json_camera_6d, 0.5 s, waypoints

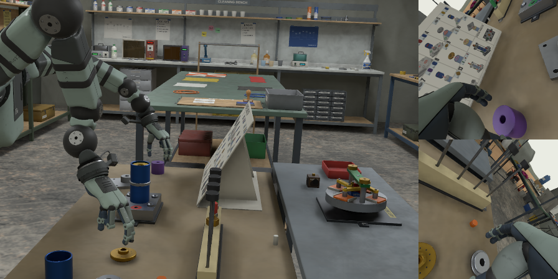R -196 191 1028, -5 97 22, 76 18 -63, 74, tips 13 -4 104, 20 83 105, 6 83 106, -8 34 55. L -183 57 1775, -4 98 20, -84 -15 53, 63, tips 13 -2 104, 20 -77 105, 6 -77 105, -9 -34 55. Base. Camera 502, 4 -98 -21
{"right": {"position": [-0.196, 0.191, 1.028], "rotation": [0.654, -0.137, 0.744, 0.756, 0.177, -0.631], "gripper": 0.074, "thumb": [0.013, -0.004, 0.104], "index": [0.020, 0.083, 0.105], "middle": [0.006, 0.083, 0.106], "ring": [-0.008, 0.034, 0.055]}, "left": {"position": [-0.183, 0.057, 1.775], "rotation": [-0.547, 0.147, -0.824, -0.836, -0.148, 0.528], "gripper": 0.063, "thumb": [0.013, -0.002, 0.104], "index": [0.020, -0.077, 0.105], "middle": [0.006, -0.077, 0.105], "ring": [-0.009, -0.034, 0.055]}, "base": [0.000, 0.000, 0.000]}

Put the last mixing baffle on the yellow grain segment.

{"right": {"position": [-0.199, 0.252, 0.978], "rotation": [0.653, -0.137, 0.744, 0.756, 0.173, -0.632], "gripper": 0.075, "thumb": [0.013, -0.004, 0.104], "index": [0.020, 0.083, 0.105], "middle": [0.006, 0.083, 0.106], "ring": [-0.008, 0.034, 0.055]}, "left": {"position": [-0.183, 0.057, 1.775], "rotation": [-0.547, 0.147, -0.824, -0.836, -0.148, 0.528], "gripper": 0.063, "thumb": [0.013, -0.002, 0.104], "index": [0.020, -0.077, 0.105], "middle": [0.006, -0.077, 0.105], "ring": [-0.009, -0.034, 0.054]}, "base": [0.000, 0.000, 0.000]}
